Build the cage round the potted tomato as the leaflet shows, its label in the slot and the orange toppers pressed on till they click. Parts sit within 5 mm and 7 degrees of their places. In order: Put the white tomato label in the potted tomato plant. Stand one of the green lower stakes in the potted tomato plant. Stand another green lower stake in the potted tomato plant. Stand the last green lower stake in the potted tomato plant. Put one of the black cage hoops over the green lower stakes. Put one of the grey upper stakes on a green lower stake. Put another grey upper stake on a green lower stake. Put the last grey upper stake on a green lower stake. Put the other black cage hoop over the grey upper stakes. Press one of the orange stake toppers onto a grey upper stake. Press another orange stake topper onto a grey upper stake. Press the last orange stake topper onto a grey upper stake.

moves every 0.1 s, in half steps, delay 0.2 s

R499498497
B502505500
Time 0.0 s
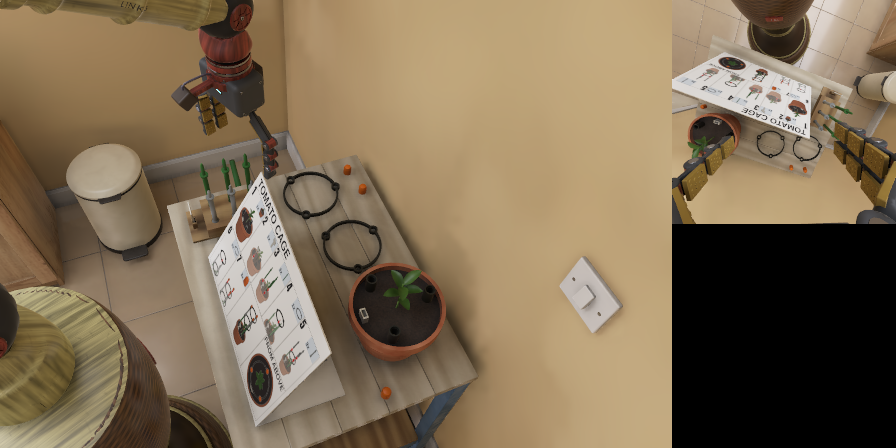C555 R472676406500600499430501572132e407559338

R500496496 B507516500
B513531500
B518544500
R493500510 B521550500
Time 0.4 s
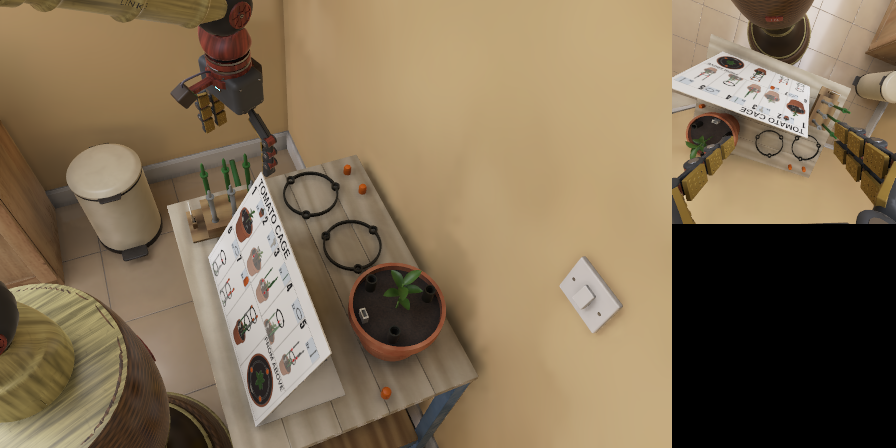C555 R470676410500600500430500572132e405559344

B521549500
B517541500
B511528500
hold
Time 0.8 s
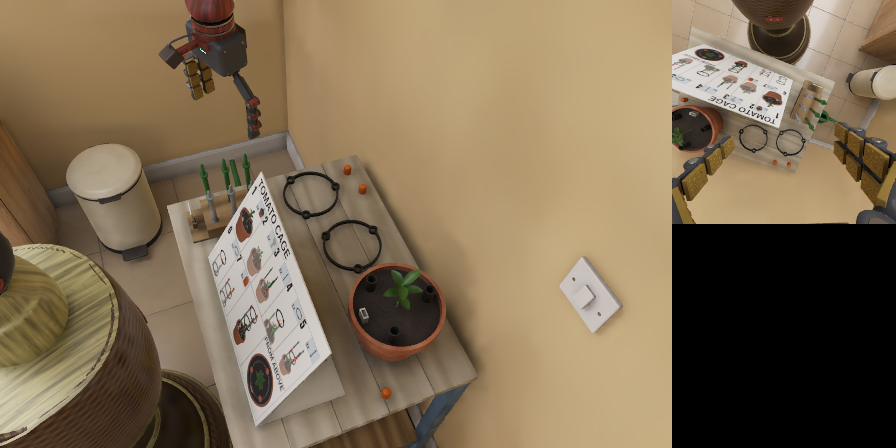C555 R462677433500600498430501572132e398559363

hold
hold
hold
hold
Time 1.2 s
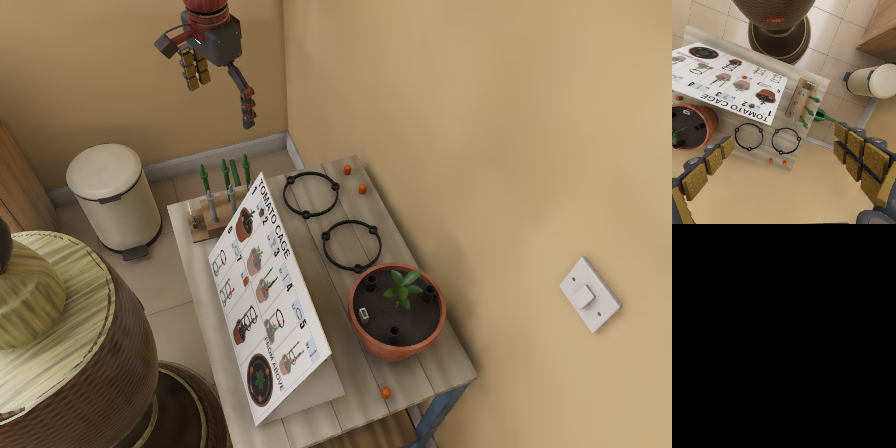C555 R462676433500600499430500572132e396559366

hold
hold
hold
hold
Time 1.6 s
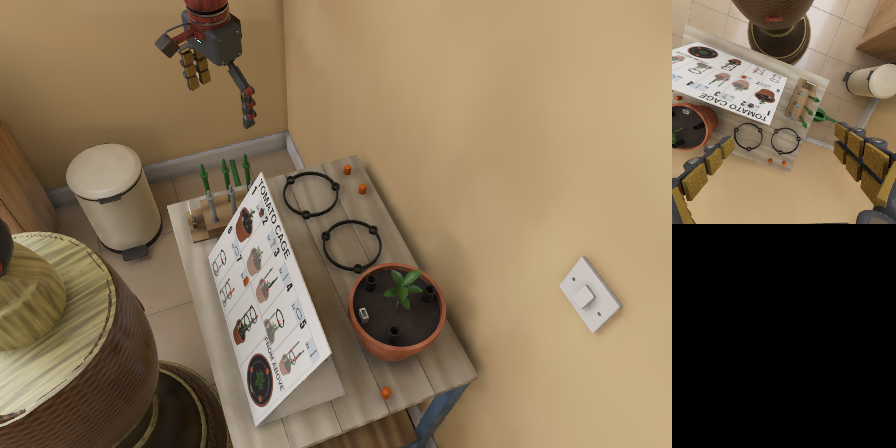C555 R461676434500600499430501572132e397559366

hold
R495494496500500500460
R488496492500502500460
R473514486500508500460
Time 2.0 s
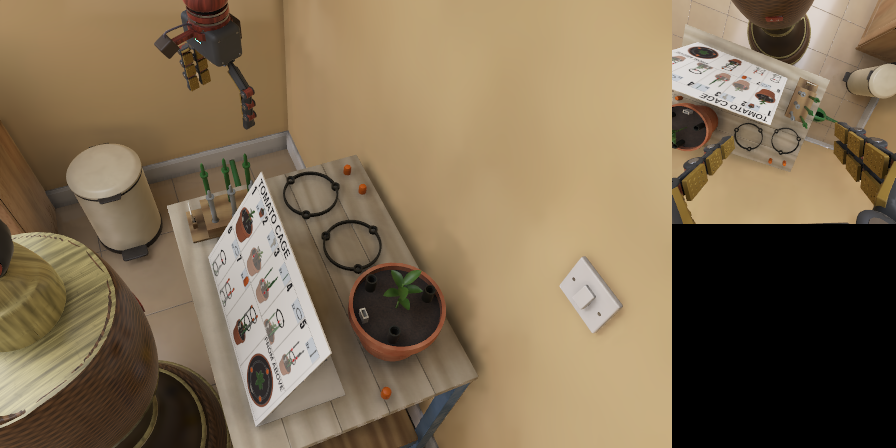C555 R461676434500600499430501572132e396559366

R462540483500518500500
R459556484500528500460
R465556489502534501460
R470552493502538501460
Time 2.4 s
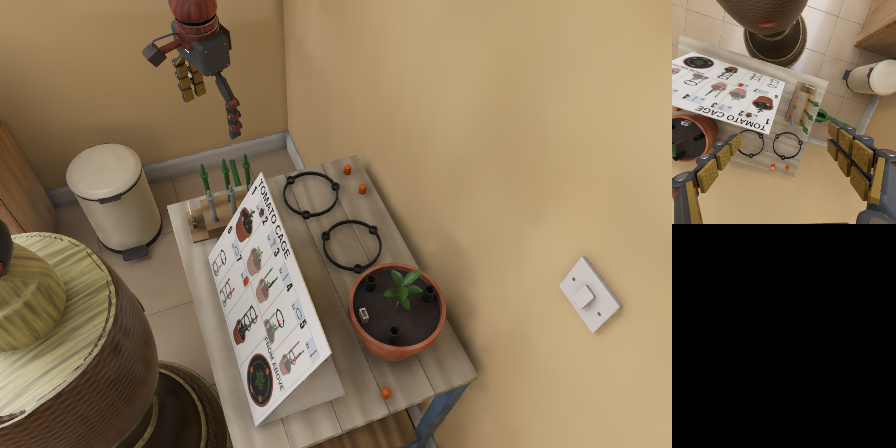C555 R454683432500600499439501579111e394559365

R474546495502540501460
R476544496500540500460
R477542497500540500460
R478542499502540501460
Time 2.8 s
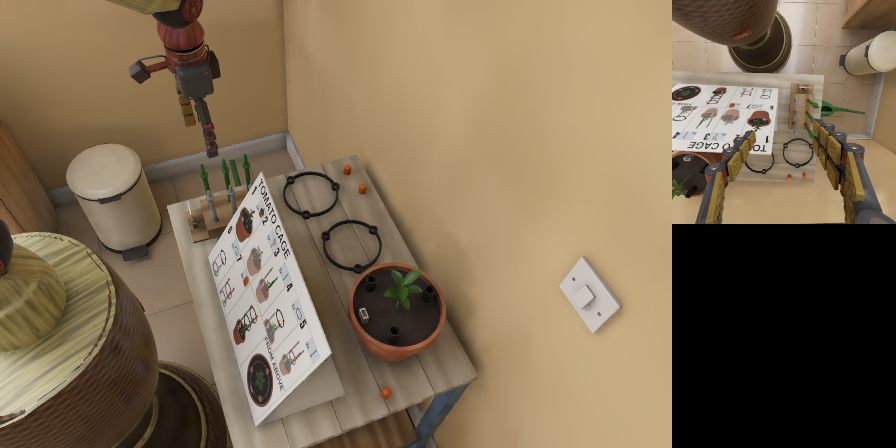C555 R449693431500600499463501593074e395561367

R478542501502540501462
R478544501502540501500
R479544502500540500500
R479544502502540501500
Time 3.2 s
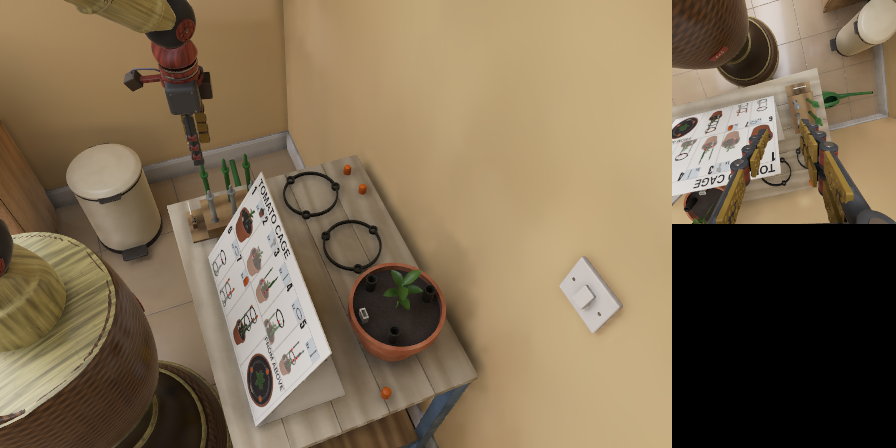C555 R444703432500600499491501600037e397562371

R481544503502540501500
R481544503502540501500
R482544505500540500500
R482544507501540498500
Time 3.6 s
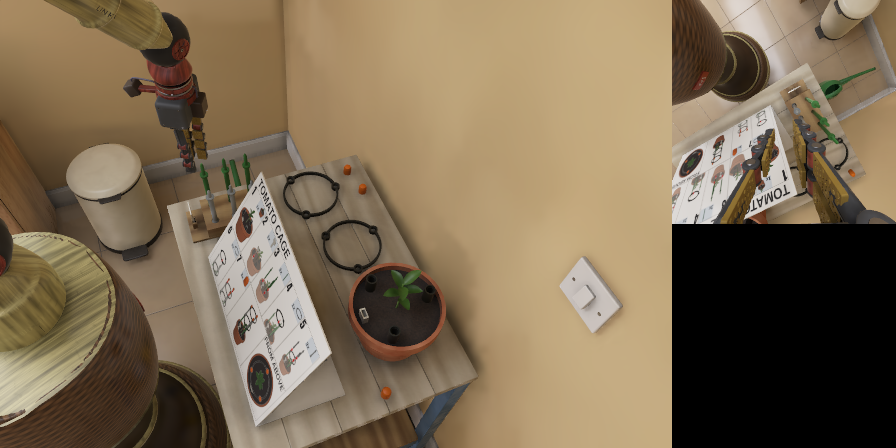C555 R440713433499600499519501598027e400565376

R482544505501540498500
R482544505502540501500
R483542508502540501500
R483544508502540501500
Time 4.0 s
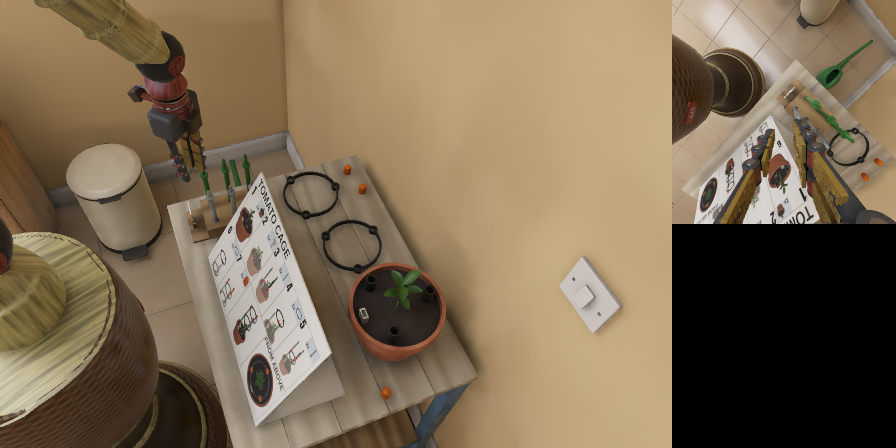C555 R437722434500600499546501589027e402568382

R485544509503540499500
R485546509502540501500
R485546509500540500500
R487544510500540500500
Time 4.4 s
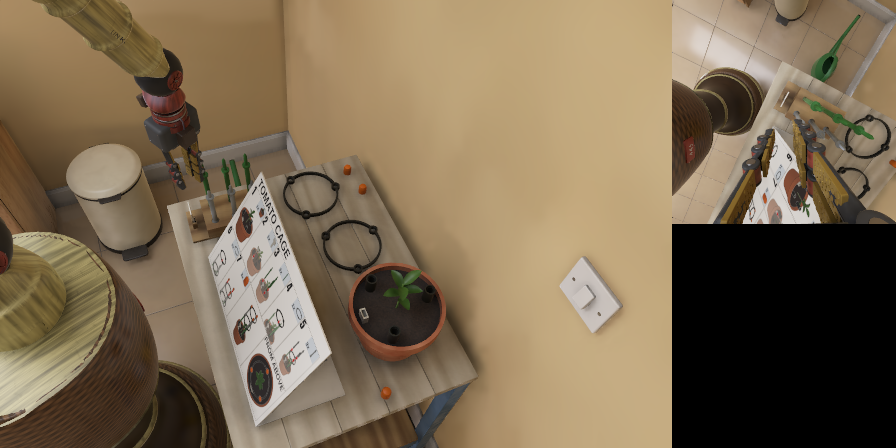C555 R434732437500600500569500573027e405573389

R487546510501540498500
R486550511503540499500
R485556513502538501500
R488564512502532501500
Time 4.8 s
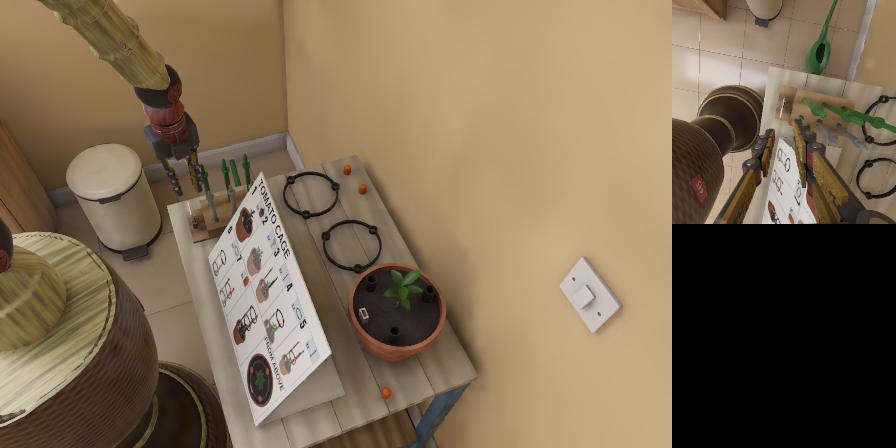C555 R431742439500600500586500550027e408579398

R492566514503526499500
R493554506503516499500
R496534500
R499514497
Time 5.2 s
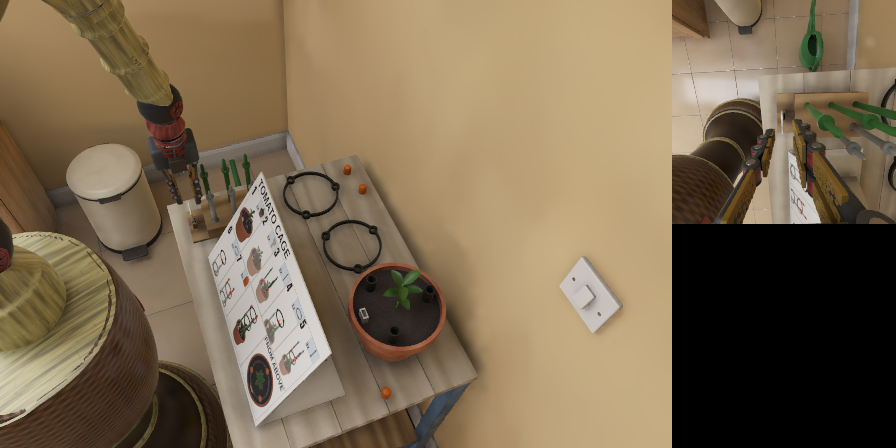C555 R429755442500600500594500533027e411588408

R500504496500500500500
hold
hold
hold
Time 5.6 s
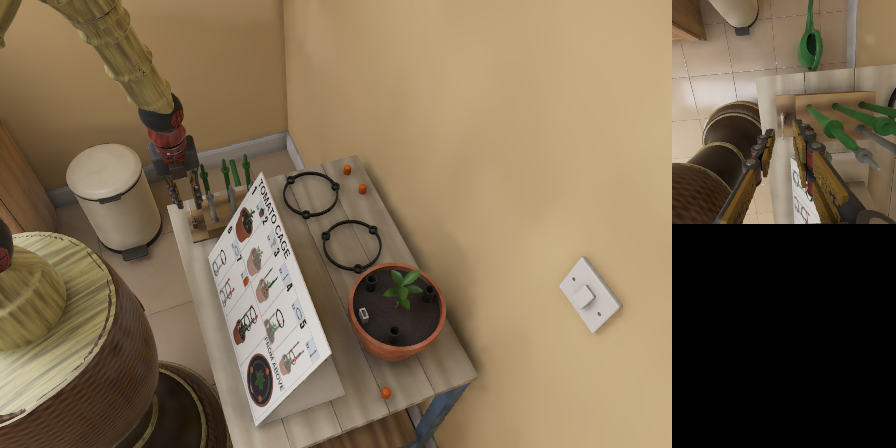C555 R429757442500600500595500533027e412590409

hold
hold
R499494497
hold
R499494497
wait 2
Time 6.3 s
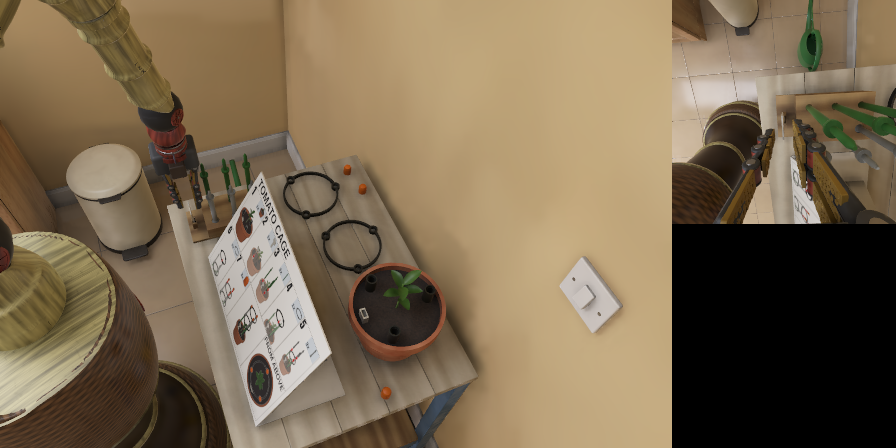C555 R429757442500600500595500533027e412589409

hold
R500506500
R499518502
R499534502
R500542500
R499538497
